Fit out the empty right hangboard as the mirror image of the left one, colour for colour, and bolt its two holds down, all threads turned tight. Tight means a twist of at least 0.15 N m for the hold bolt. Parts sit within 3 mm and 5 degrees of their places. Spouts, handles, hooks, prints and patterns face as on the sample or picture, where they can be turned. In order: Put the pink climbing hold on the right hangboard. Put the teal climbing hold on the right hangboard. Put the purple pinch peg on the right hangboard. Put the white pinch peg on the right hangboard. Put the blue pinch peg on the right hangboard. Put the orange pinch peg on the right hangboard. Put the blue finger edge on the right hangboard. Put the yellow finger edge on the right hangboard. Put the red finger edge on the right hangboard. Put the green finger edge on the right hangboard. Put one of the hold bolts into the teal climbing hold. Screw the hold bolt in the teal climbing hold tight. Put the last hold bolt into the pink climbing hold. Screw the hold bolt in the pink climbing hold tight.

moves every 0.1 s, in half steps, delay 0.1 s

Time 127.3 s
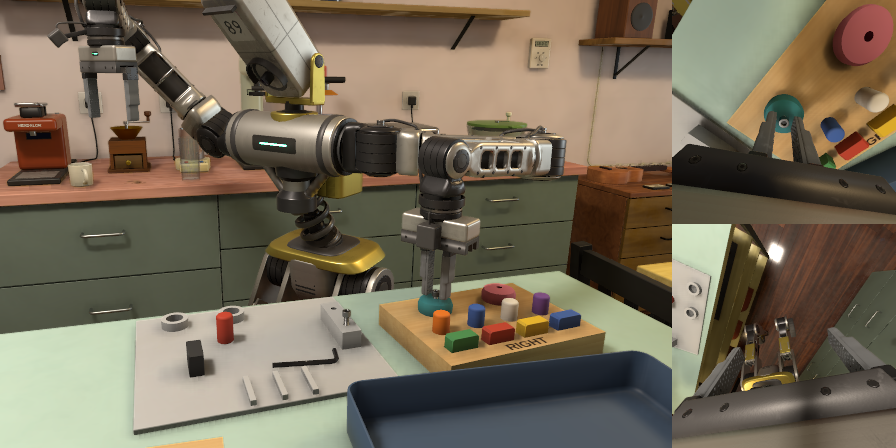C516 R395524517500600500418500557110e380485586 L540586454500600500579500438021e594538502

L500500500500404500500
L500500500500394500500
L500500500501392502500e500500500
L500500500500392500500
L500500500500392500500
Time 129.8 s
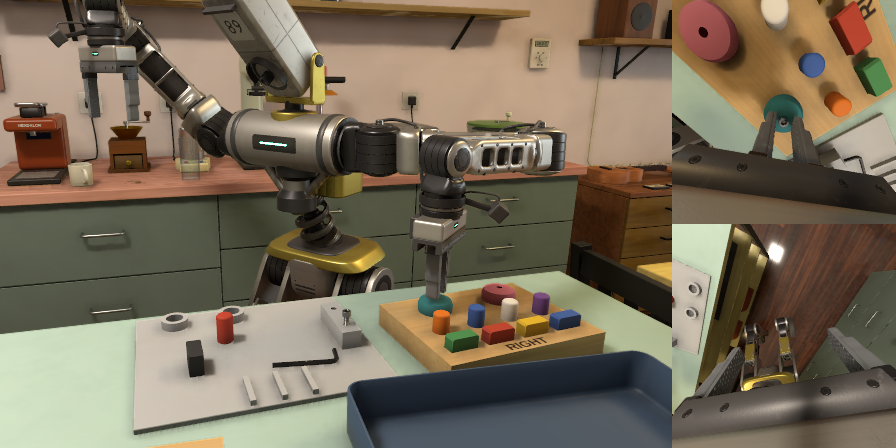C516 R395524517500600500418500557110e380485586 L540586454500600500466500406021e594535502

L500500500500458500500
hold
hold
L500500500500502500479
hold
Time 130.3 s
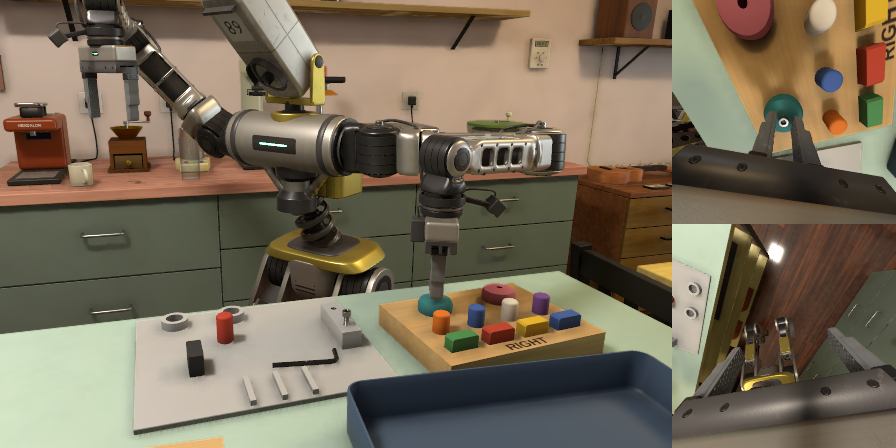C516 R395524517500600500418500557110e380485586 L540586454500600500484500401021e594535502

hold
L500500500
L500500500500506500500
L500502500500544500500
L500502500500586500500
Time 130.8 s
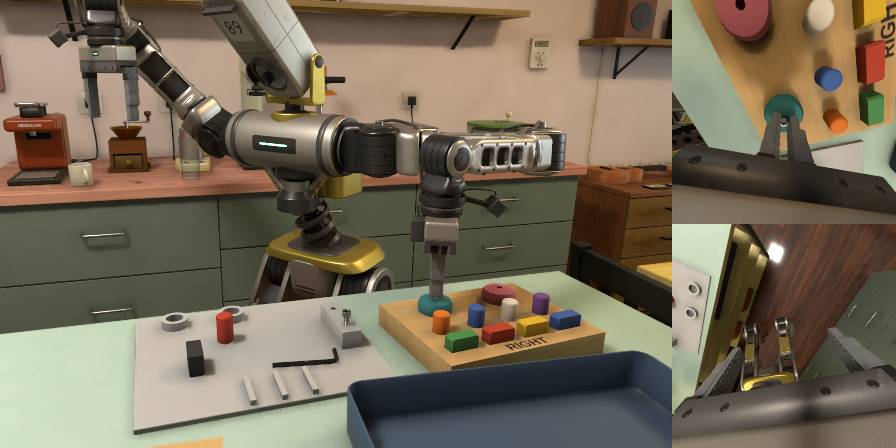C516 R395524517500600500418500557110e380485586 L540586454500600500471500404010e594535502

L500502500500604500500e498506496
L500502500500606500500
L500502500500608500500
L500502500500608500500e499502498
L500502500500608500500
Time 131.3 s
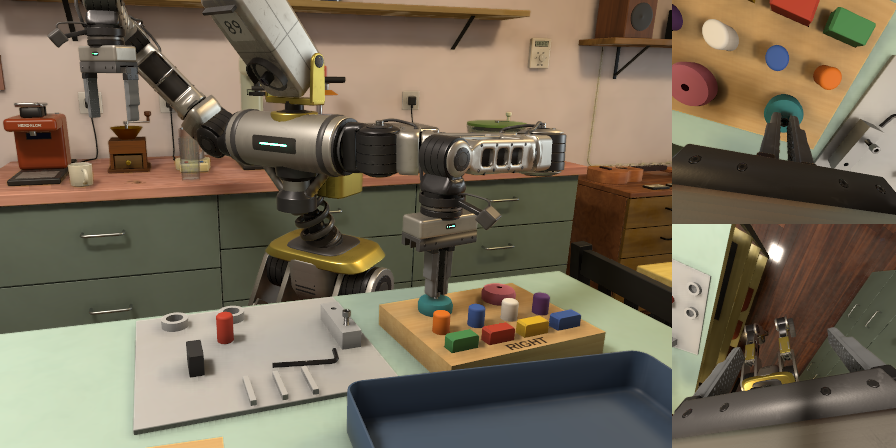C516 R395524518500600500418500557110e380484586 L540586454500600500404500472010e594536502

L500502500500608500500
L500502500500608500500e499504498
L500502500500608500500
L500502500500608500500
L500502500500608500500e499502498
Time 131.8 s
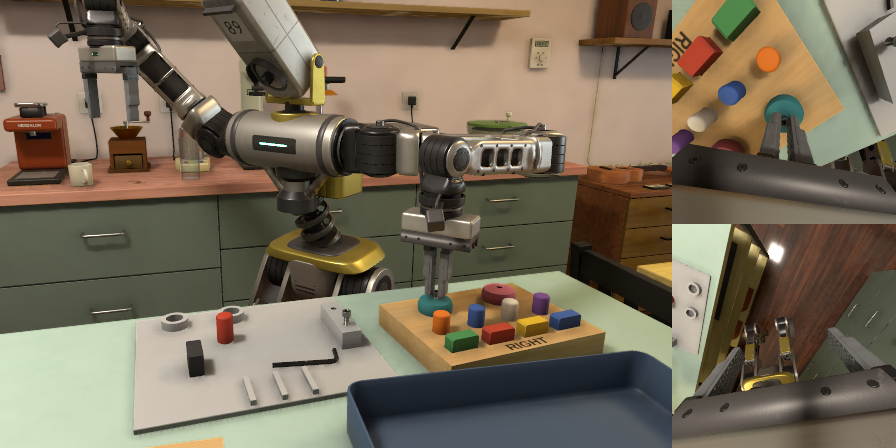C516 R395524518500600500418500557110e380485586 L540586454500600500425500566010e594536502

L500502500500608500500
L500502500501608502500
L500502500501606502500e499506498
L500502500500606500500
L500502500500608500500
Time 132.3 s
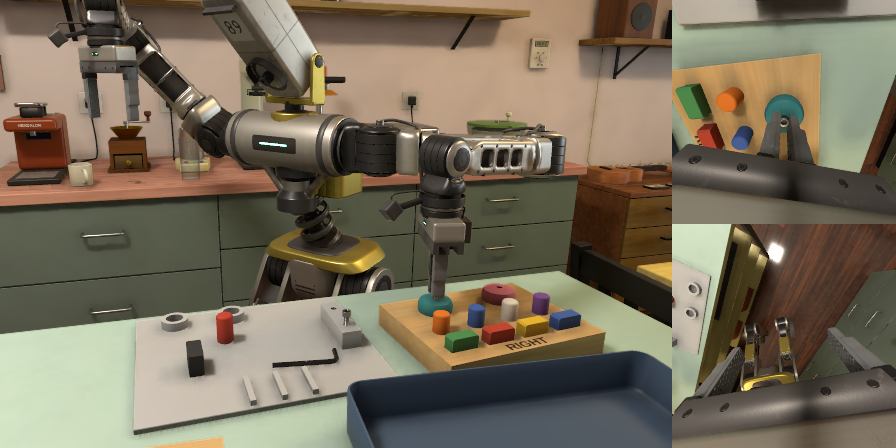C516 R395524518500600500418500557110e380484586 L540586454500600500506500600010e594537502

L500502500500608500500e499502498
L500502500500608500500
L500502500501608502500
L500502500501608502500e500502500
L500502500500608500500
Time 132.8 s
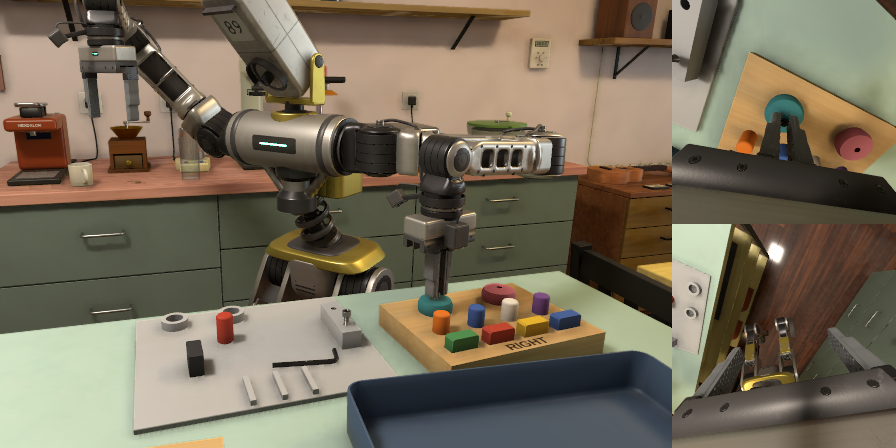C516 R395524518500600500418500557110e380485586 L540586454500600500592500539010e594537502

L500502500500608500500e502506499
L500502500500608500500
L500502500500608500500
L500502500500600500500
L500502500500562500500e502504499
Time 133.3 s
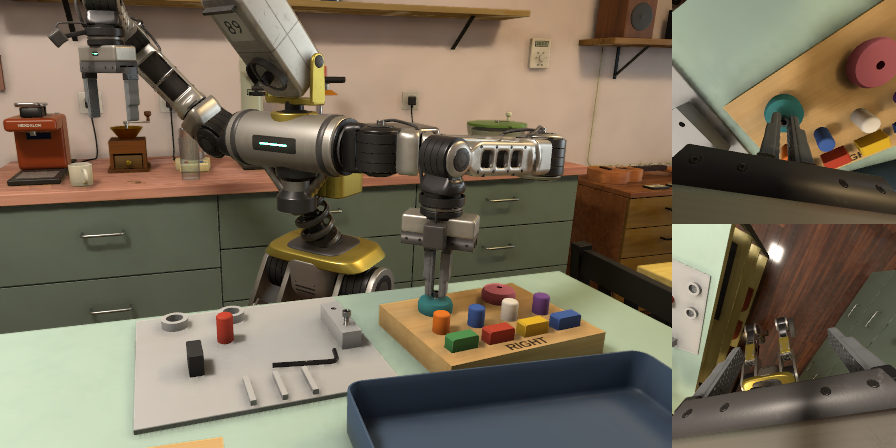C516 R395524517500600500418500557110e380485586 L540586454500600500583500444010e594537502

L500502500500522500500
hold
hold
L500502500500500500511
hold
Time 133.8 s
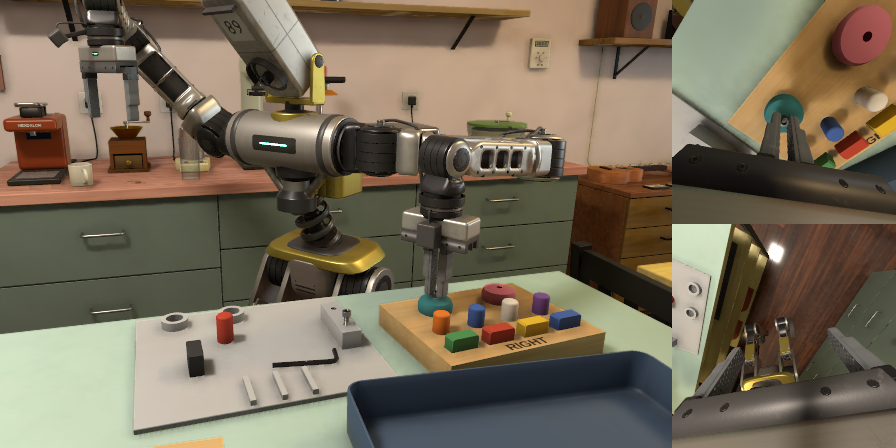C516 R395524518500600500418500557110e380484586 L540586454500600500577500436013e594538501

hold
hold
L500498500500474500500
L500500500500432500500
L500500500500404500500e502502499
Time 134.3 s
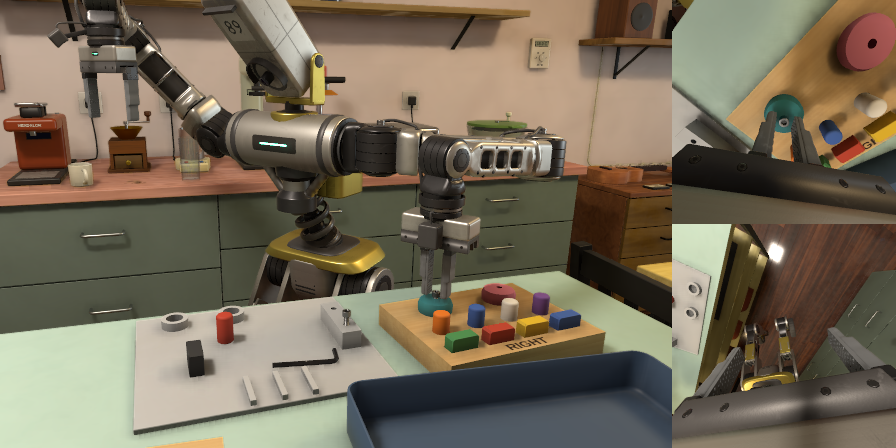C516 R395524517500600500418500557110e380484586 L540586454500600500590500456021e594538501

L500500500500394500500
L500500500500392500500
L500500500500392500500
L500500500500392500500e503502501
L500500500500392500500
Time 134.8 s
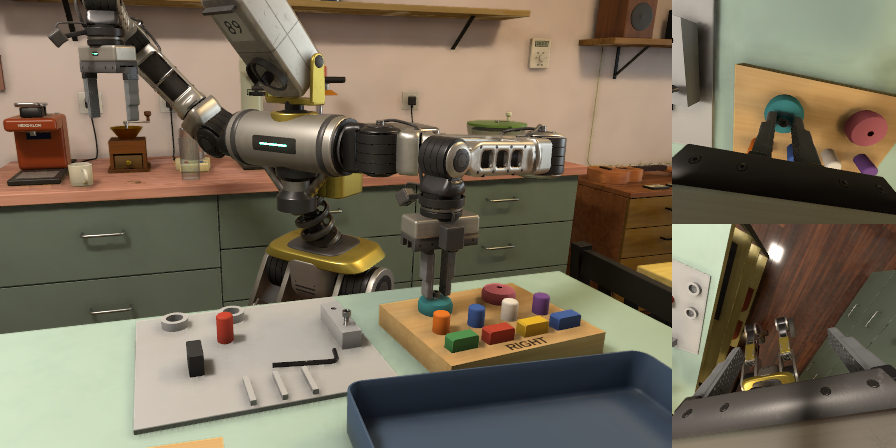C516 R395524517500600500418500557110e380485586 L540586454500600500590500543021e594537501

L500500500500392500500
L500500500500394500500e500500500
L500500500500394500500
L500500500500392500500
L500500500500392500500e500498500
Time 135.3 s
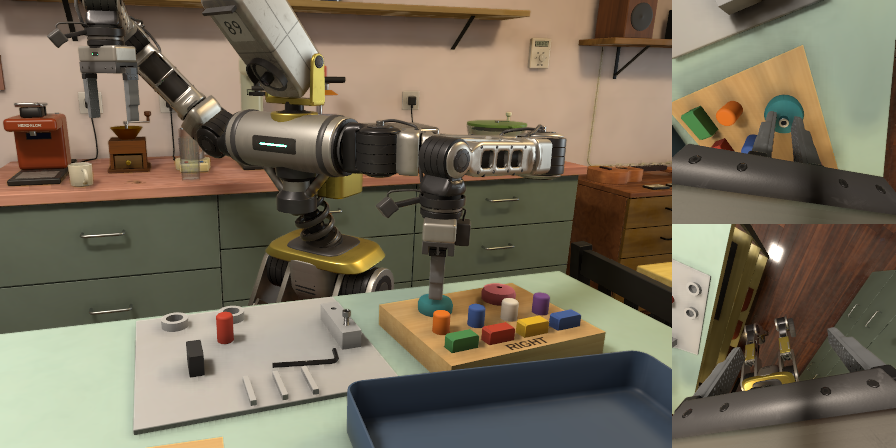C516 R395524517500600500418500557110e380485586 L540586454500600501502499600021e594537502

L500500500500392500500
L500500500500392500500
L500500500500392500500e500502500
L500500500500392500500
L500500500500394500500
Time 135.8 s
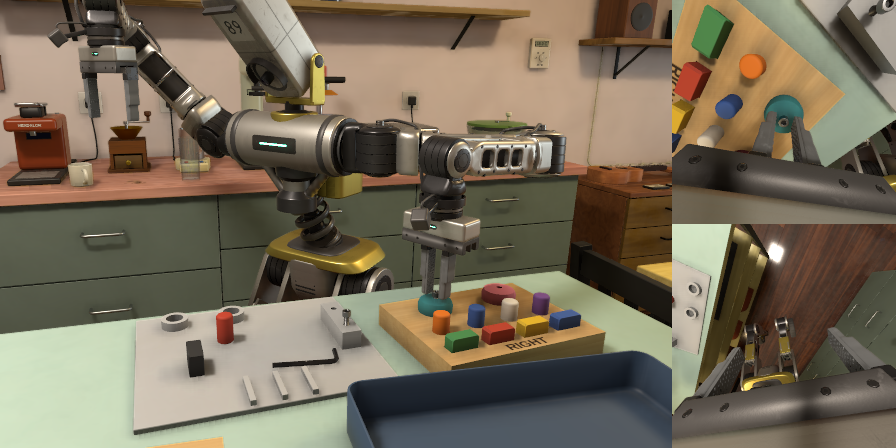C516 R395524517500600500418500557110e380485586 L540586454500600500422499563021e594536502

L500500500500394500500e500500500
L500500500500392500500
L500500500500392500500
L500500500502392499500e502500499
L500500500502392499500
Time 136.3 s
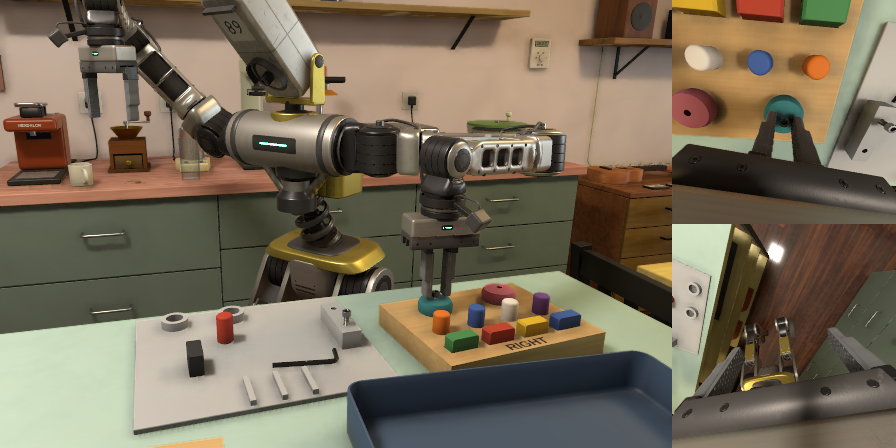C516 R395524517500600500418500557110e380485586 L540586454500600500405500468021e594536502

L500500500500392500500
L500500500500392500500e501500502
L500500500500394500500
L500500500500418500500
L500500500500460500500
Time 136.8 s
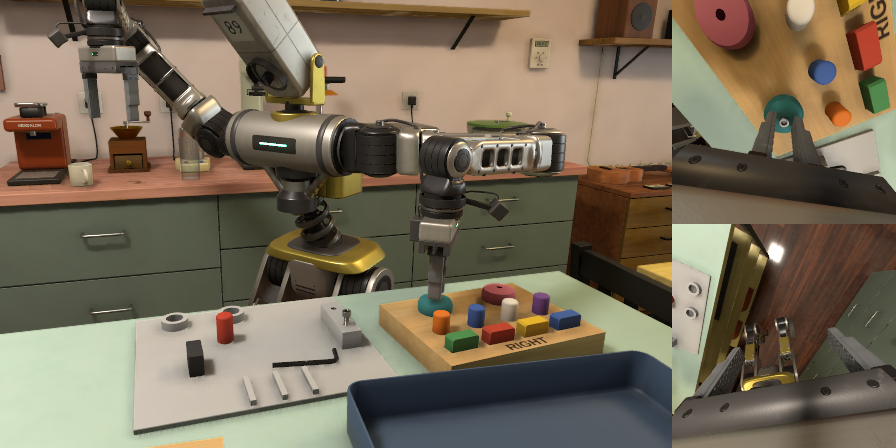C516 R395524517500600500418500557110e380485586 L540586454500600500474500404021e594536502

hold
L500500500500498500500
hold
L500500500
L500500500500502500479
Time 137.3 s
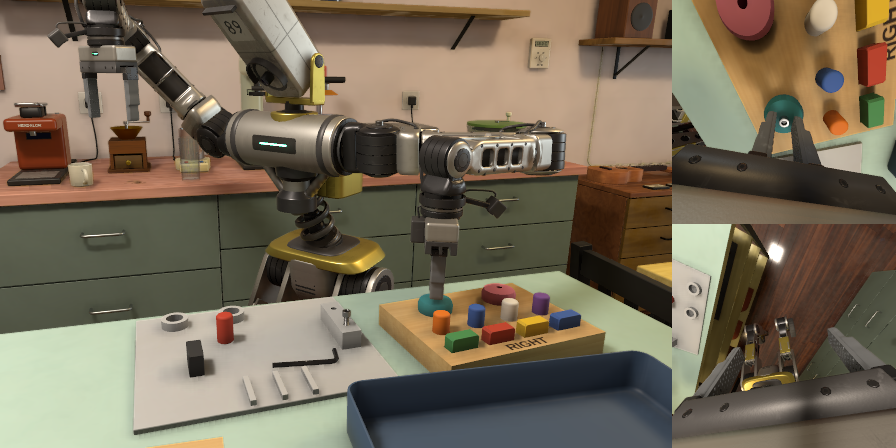C516 R395524517500600500418500557110e380485586 L540586454500600500484500401021e594535502

hold
hold
hold
L500500500500524500500
L500500500500566500500e498506496
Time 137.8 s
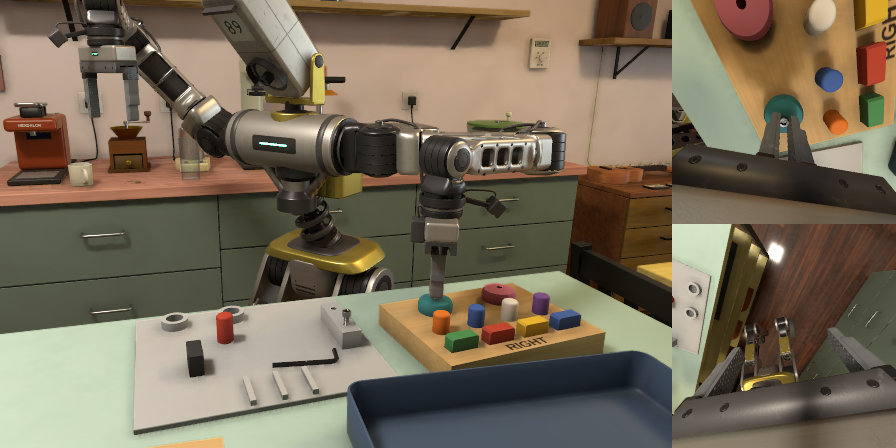C516 R395524517500600500418500557110e380484586 L540586454500600500477500403011e594535502

L500502500500596500500
L500502500500606500500
L500502500500608500500
L500502500500608500500e499504498
L500502500500606500500
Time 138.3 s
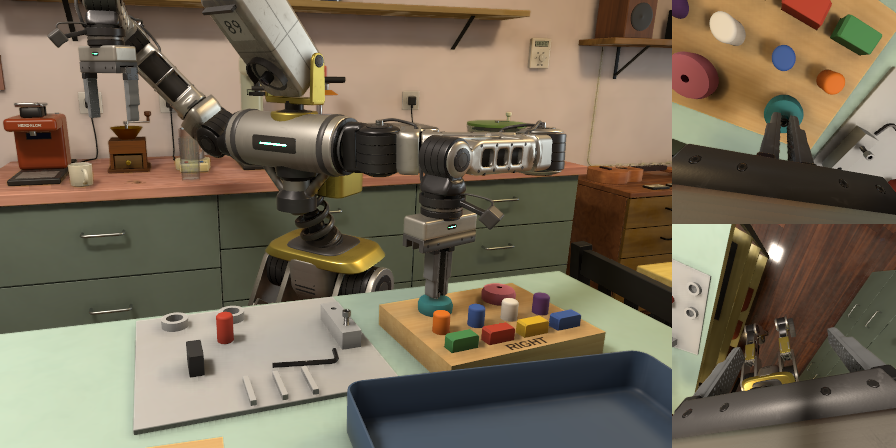C516 R395524517500600500418500557110e380484586 L540586454500600500411500454010e594535502

L500502500500606500500
L500502500500608500500e499504498
L500502500500608500500
L500502500500608500500
L500502500500608500500e499502498
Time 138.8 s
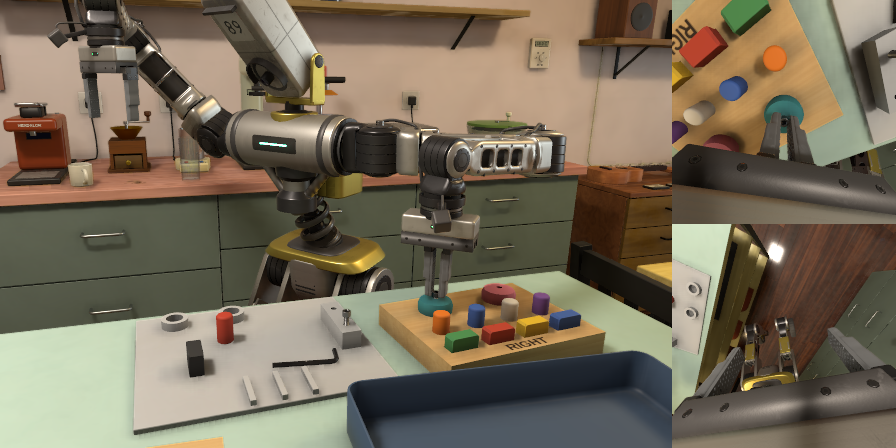C516 R395524517500600500418500557110e380485586 L540586454500600500413500550010e594536502

L500502500500608500500
L500502500500608500500
L500502500500606500500e499504498
L500502500500606500500
L500502500500608500500
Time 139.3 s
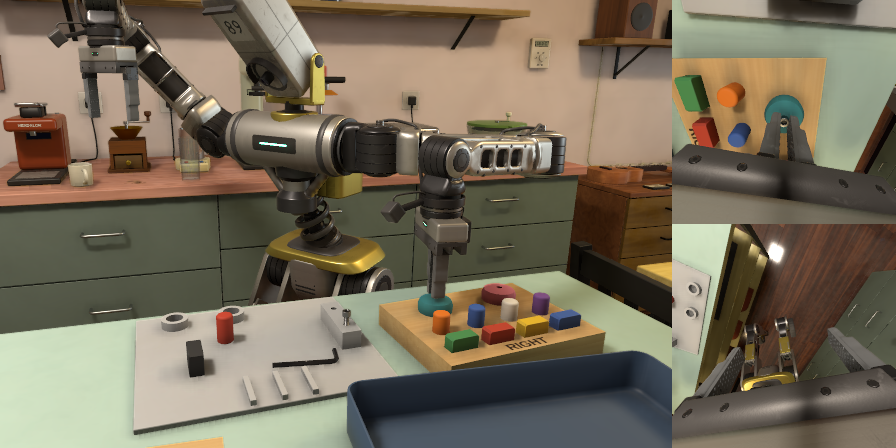C516 R395524518500600500418500557110e380485586 L540586454500600500496500600010e594537502

L500502500500608500500e499502498
L500502500500608500500
L500502500500608500500e502508499
L500502500500608500500
L500502500500608500500
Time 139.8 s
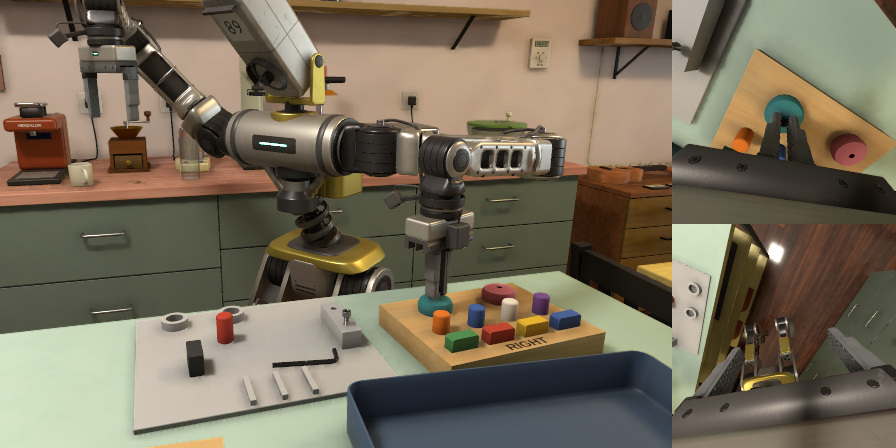C516 R395524517500600500418500557110e380484586 L540586454500600500582500557010e594538502

L500502500500608500500
L500502500500606500500e503504501
L500502500500606500500
L500502500500608500500
L500502500500584500500
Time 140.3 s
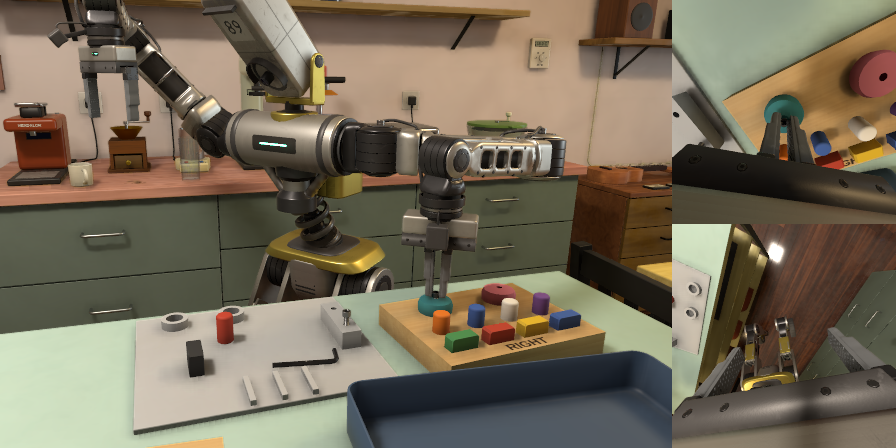C516 R395524518500600500418500557110e380485586 L540586454500600500592500461010e594538502

L500502500500540500500
hold
hold
L500502500500500500511
hold
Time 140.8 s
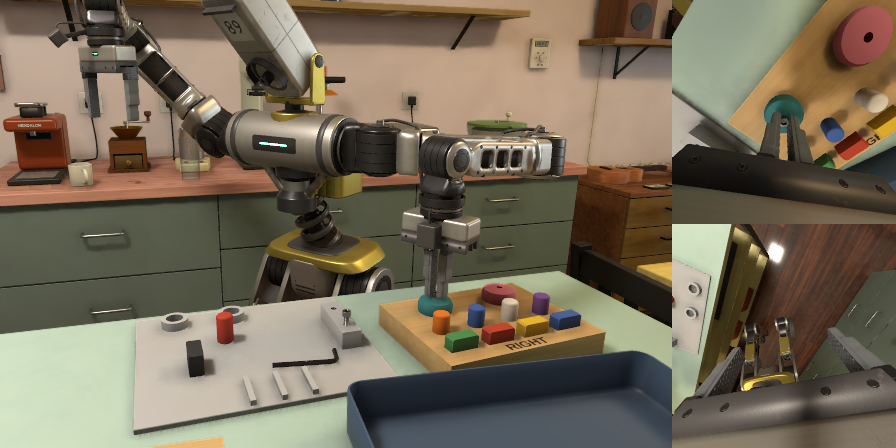C516 R395524517500600500418500557110e380484586 L540586454500600500577500437010e594537502

hold
hold
L500500500500492500500e501508497
L500500500500456500500
L499500498500416500500
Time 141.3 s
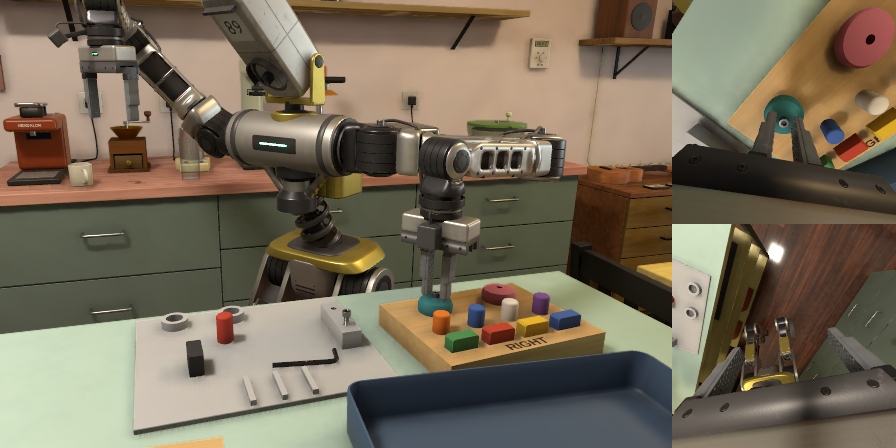C516 R395524517500600500418500557110e380485586 L540587454500600500581500442021e594538502

L500500500500396500500
L500498500500392500500e502502499
L500500500500392500500
L500500500500392500500
L500500500500392500500
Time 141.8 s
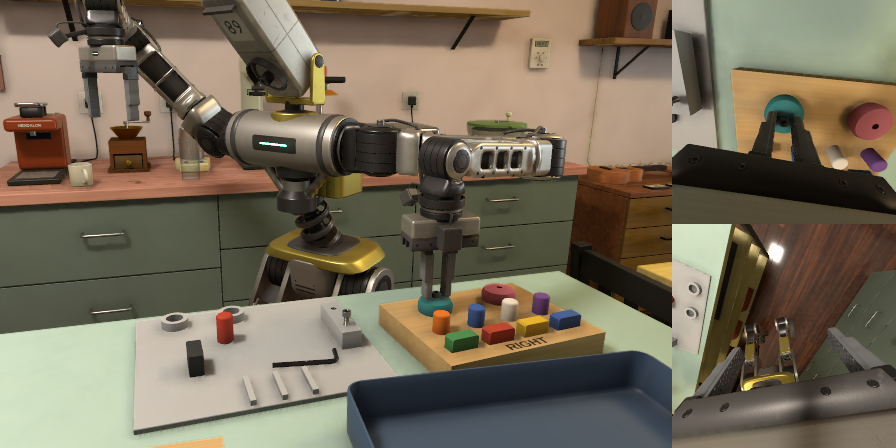C516 R395524517500600500418500557110e380484586 L540586454500600500590500543021e594537501

L500500500500392500500e503504501
L500500500500392500500
L500500500500392500500
L500500500500394500500
L500500500500394500500e500500500
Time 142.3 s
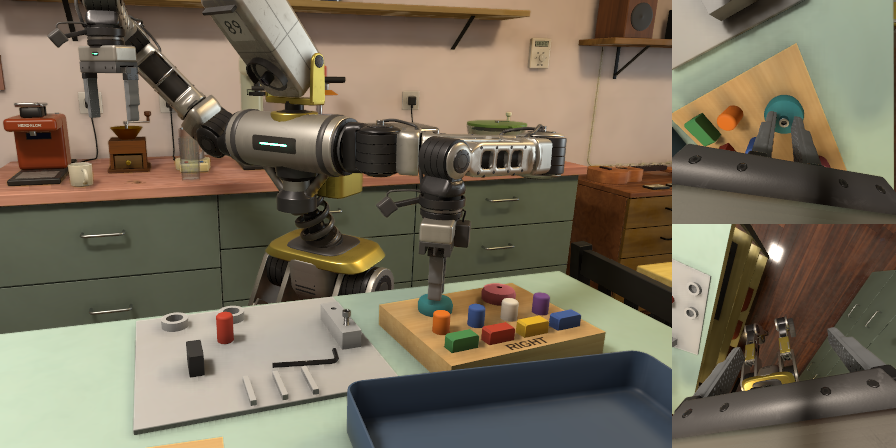C516 R395524517500600500418500557110e380484586 L540586454500600500512500599021e594536502

L500498500500392500500
L500498500500392500500
L500500500500392500500e500502500
L500500500500392500500
L500500500500392500500
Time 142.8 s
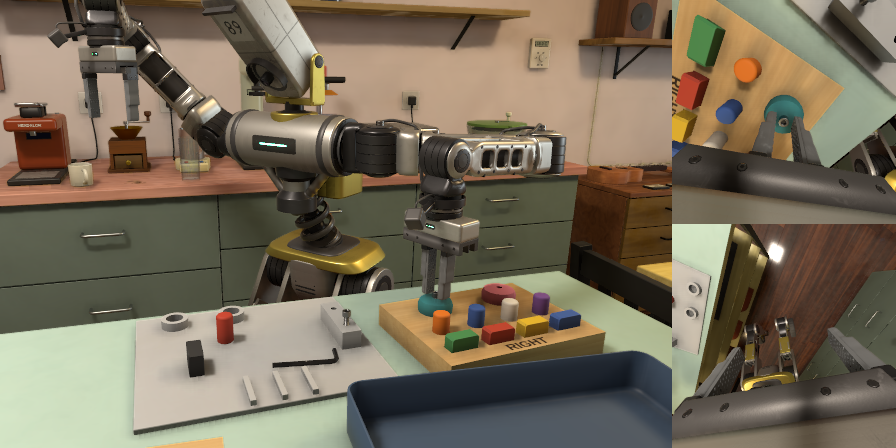C516 R395524517500600500418500557110e380485586 L540586454500600500429499571021e594537502

L500500500500392500500e500498500
L500500500500394500500
L500500500500394500500
L500500500502392499500e498498496
L500500500502392499500
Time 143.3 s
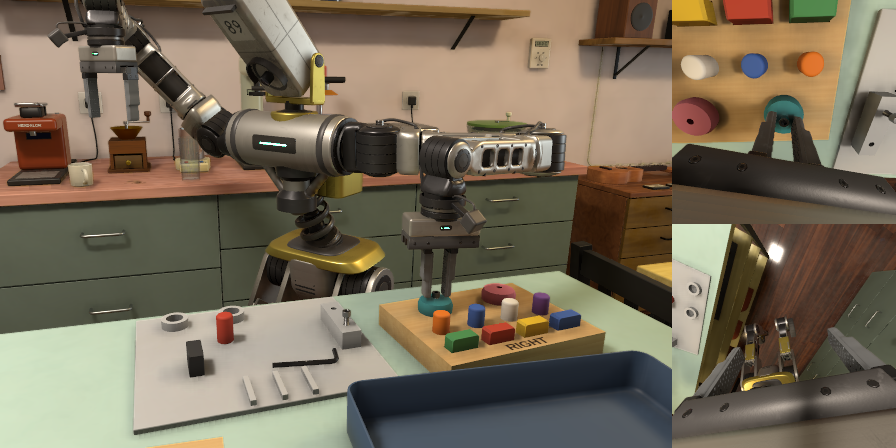C516 R395524517500600500418500557110e380484586 L540586454500600500402500478021e594536502

L500500500500392500500e500502500
L500500500500392500500
L500500500500392500500
L500500500500400500500e500502500
L500500500500438500500
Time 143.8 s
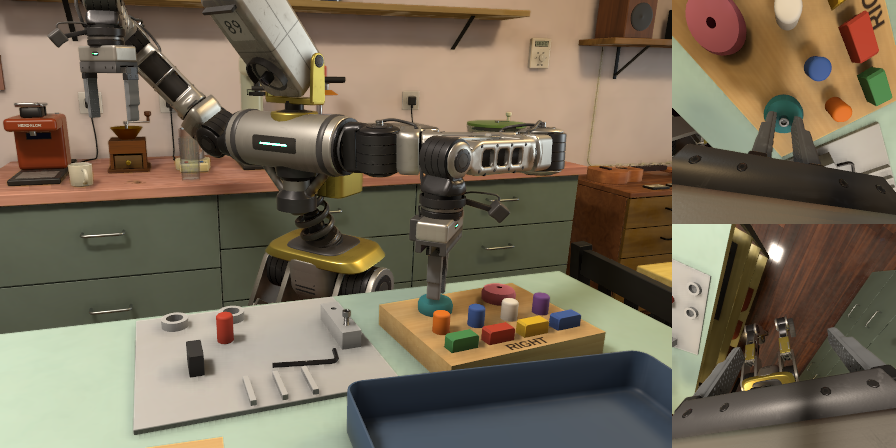C516 R395524517500600500418500557110e380484586 L540586454500600500466500406021e594535502

L500500500500478500500
hold
hold
L500500500500500500479
hold
hold
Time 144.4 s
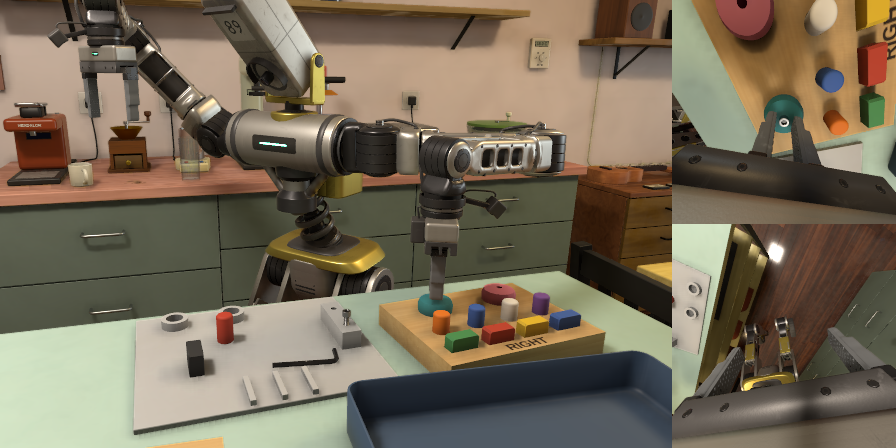C516 R395524517500600500418500557110e380484586 L540586454500600500484500401015e594536502

hold
L500500500500508500500
L500500500500546500500
L500500500500586500500
L500500500500604500500
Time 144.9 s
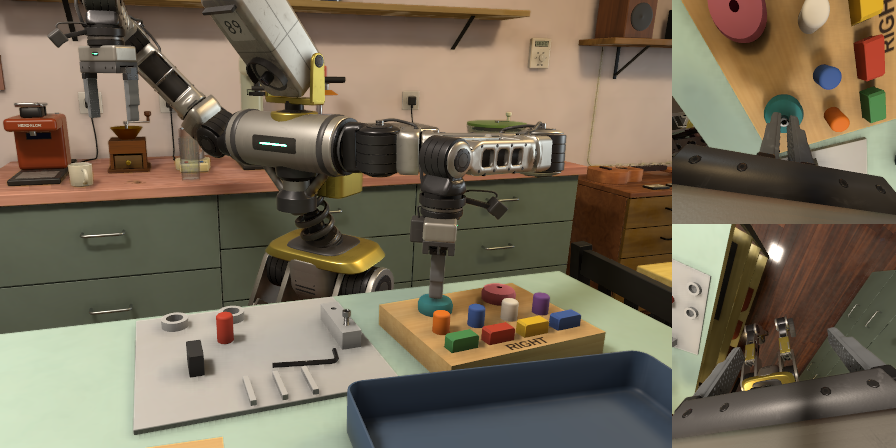C516 R395524517500600500418500557110e380484586 L540586454500600500462500408010e594535502

L500500500500606500500e498506496
L500500500500606500500
L500500500500608500500
L500500500500608500500
L500500500500608500500e503506501
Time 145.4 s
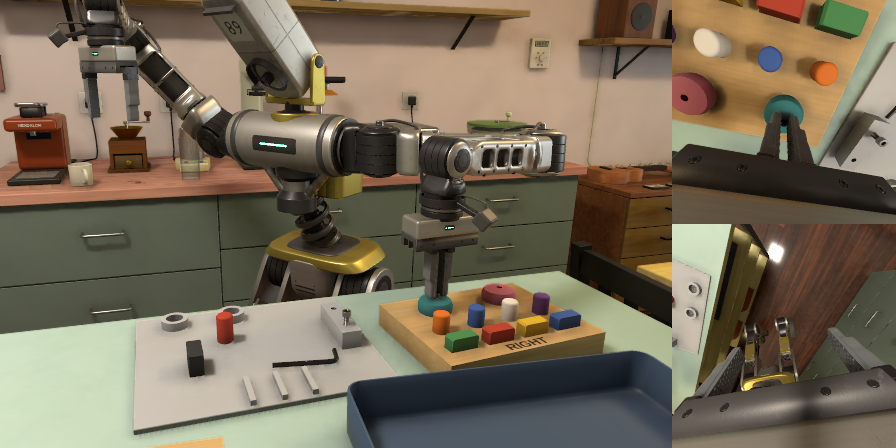C516 R395524517500600500418500557110e380485586 L540586454500600500402500482010e594536502

L500500500500608500500
L500500500498608501500
L500500500498606501500e501504502
L500500500500606500500
L500500500500608500500
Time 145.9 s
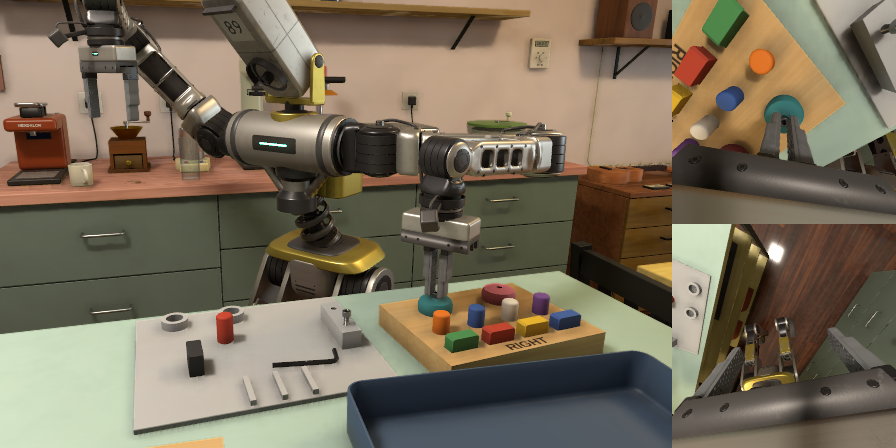C516 R395524517500600500418500557110e380484586 L540586454500600500425500566010e594537502

L500500500500608500500e503504503
L500500500500608500500
L500500500500608500500
L500500500501608502500e503506501
L500500500501608502500
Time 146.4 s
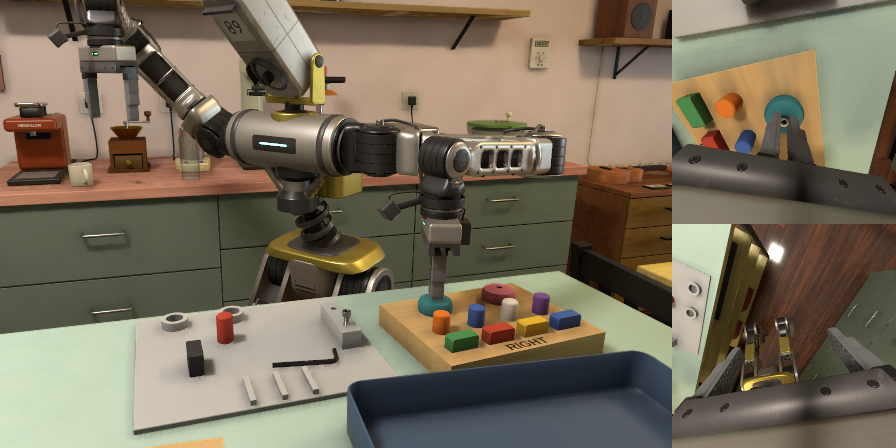C516 R395524517500600500418500557110e380484586 L540586454500600500516500599010e594537501

L500500500500608500500
L500500500501606502500
L500500500501606502500e502506499
L500500500500608500500
L500500500500608500500
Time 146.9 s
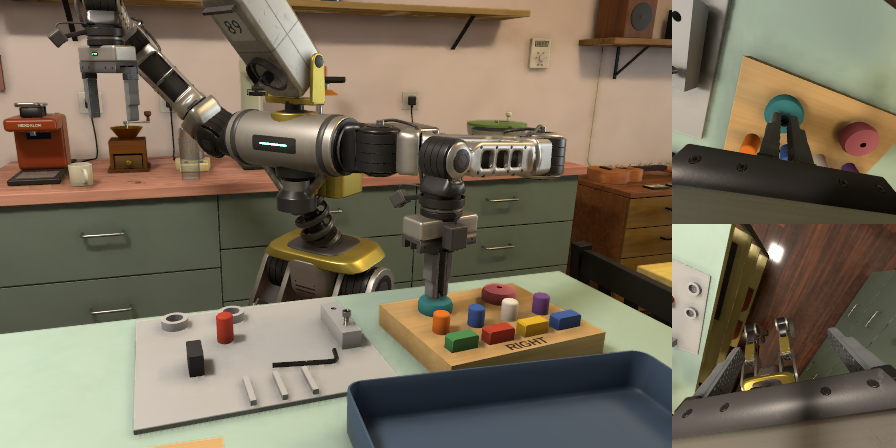C516 R395524517500600500418500557110e380484586 L540586454500600500595500530010e594538501

L500500500500608500500
L500500500500608500500e502504499
L500500500500600500500
L500500500500562500500
L500500500500522500500
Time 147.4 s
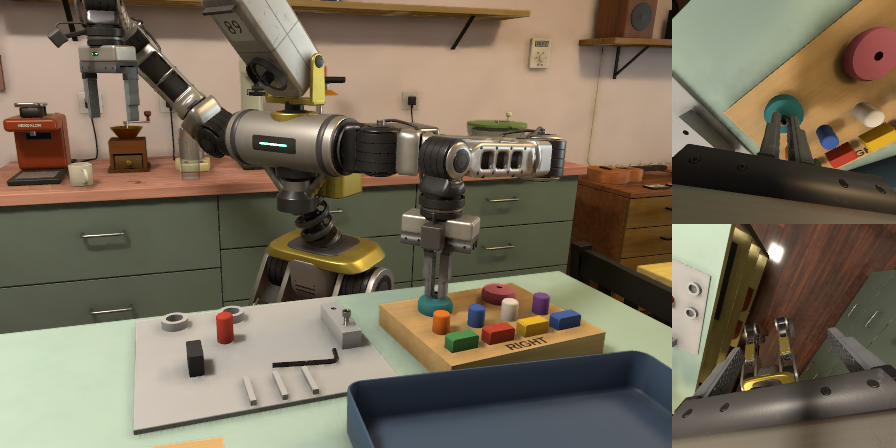C516 R395524517500600500418500557110e380485586 L540586454500600500583500445010e594538502

L500500500500504500500
hold
L500500500500500500511
hold
L500502500
